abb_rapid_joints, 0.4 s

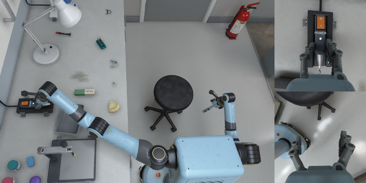R joints 28 15 104 33 -110 151, 512 -251 607, 12 29 -95, 66 -74 -14, 104. L joints 91 61 36 -2 -92 -149, 418 899 947, 7 51 -86, 100 -1 8, 34. Torso joints 209. Camera -135 426 2143, 46 -8 -89, -5 -100 6
T_ROB_R: MoveAbsJ [27.6,14.7,103.8,33.2,-109.7,150.5], vmax, fine, tool0;
T_ROB_R: g_MoveTo 104.0;
T_ROB_L: MoveAbsJ [91.2,61.2,36.5,-2.5,-92.4,-148.7], vmax, fine, tool0;
T_ROB_L: g_MoveTo 34.0;
Set_torso [209.1];

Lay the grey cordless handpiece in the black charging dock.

T_ROB_L: MoveAbsJ [91.2,61.2,36.3,-2.5,-92.3,-148.7], vmax, fine, tool0;
T_ROB_L: g_MoveTo 48.3;
